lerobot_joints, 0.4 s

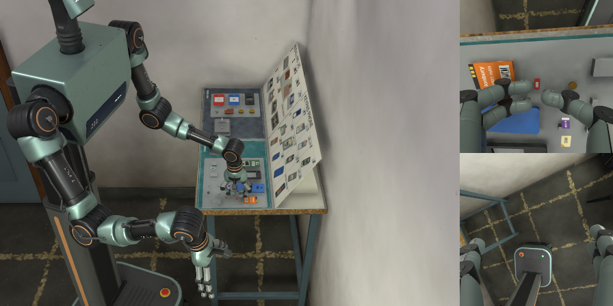R joints 23 11 95 23 -105 95, 565 -249 1113, 21 21 -96, 3 -98 -21, 126, tips 0 -75 146, 12 74 147, -12 74 147. L joints 5 7 70 6 -71 12, 438 293 834, 6 1 -100, -97 -24 -6, 9, tips 0 14 129, 12 -13 130, -12 -12 130. Torso joints 945. Base. Camera 895 -1012 2269, -26 70 -66, 94 34 -1
{"right_j1.pos": 23.2, "right_j2.pos": 10.8, "right_j3.pos": 94.8, "right_j4.pos": 23.5, "right_j5.pos": -105.0, "right_j6.pos": 94.8, "right_grip.pos": 100, "right_thumb_x.pos": 0.0, "right_thumb_y.pos": -74.9, "right_thumb_z.pos": 145.6, "right_index_x.pos": 11.5, "right_index_y.pos": 73.7, "right_index_z.pos": 146.7, "right_middle_x.pos": -11.5, "right_middle_y.pos": 73.7, "right_middle_z.pos": 146.7, "left_j1.pos": 4.7, "left_j2.pos": 6.5, "left_j3.pos": 70.2, "left_j4.pos": 6.1, "left_j5.pos": -71.5, "left_j6.pos": 11.9, "left_grip.pos": 7, "left_thumb_x.pos": 0.0, "left_thumb_y.pos": 13.9, "left_thumb_z.pos": 128.9, "left_index_x.pos": 11.5, "left_index_y.pos": -12.6, "left_index_z.pos": 130.4, "left_middle_x.pos": -11.5, "left_middle_y.pos": -11.8, "left_middle_z.pos": 130.2, "t1.pos": 945.0, "forward.pos": 0.0, "left.pos": 0.0, "turn_left.pos": 0.0}

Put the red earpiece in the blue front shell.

{"right_j1.pos": 23.2, "right_j2.pos": 10.8, "right_j3.pos": 94.8, "right_j4.pos": 23.5, "right_j5.pos": -105.0, "right_j6.pos": 94.8, "right_grip.pos": 100, "right_thumb_x.pos": 0.0, "right_thumb_y.pos": -74.9, "right_thumb_z.pos": 145.6, "right_index_x.pos": 11.5, "right_index_y.pos": 73.6, "right_index_z.pos": 146.8, "right_middle_x.pos": -11.5, "right_middle_y.pos": 73.6, "right_middle_z.pos": 146.8, "left_j1.pos": 5.5, "left_j2.pos": 6.3, "left_j3.pos": 67.4, "left_j4.pos": 5.9, "left_j5.pos": -69.4, "left_j6.pos": 11.7, "left_grip.pos": 7, "left_thumb_x.pos": 0.0, "left_thumb_y.pos": 14.2, "left_thumb_z.pos": 128.8, "left_index_x.pos": 11.5, "left_index_y.pos": -12.9, "left_index_z.pos": 130.4, "left_middle_x.pos": -11.5, "left_middle_y.pos": -12.0, "left_middle_z.pos": 130.1, "t1.pos": 945.0, "forward.pos": 0.1, "left.pos": 0.0, "turn_left.pos": 0.0}
